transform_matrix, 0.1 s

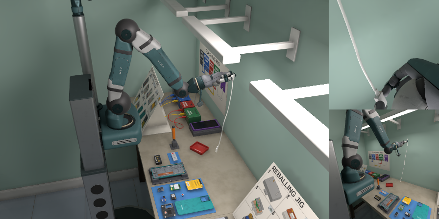R 554 -144 514, 56 -71 43, 79 62 0, 5, tips 18 31 109, 18 56 110, 6 46 63. Base. Camera -8 -1259 1095, 19 83 -52, 97 -24 -3
matrix: 0.262 0.788 0.557 0.554 -0.341 0.615 -0.711 -0.144 -0.903 -0.003 0.430 0.514; gripper: 0.005; thumb: 0.018 0.031 0.109; index: 0.018 0.056 0.110; middle: 0.006 0.046 0.063
base: 0.000 0.000 0.000

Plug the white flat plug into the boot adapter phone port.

matrix: 0.237 0.832 0.502 0.544 -0.360 0.555 -0.750 -0.181 -0.902 -0.003 0.431 0.504; gripper: 0.000; thumb: 0.018 0.051 0.096; index: 0.025 0.032 0.088
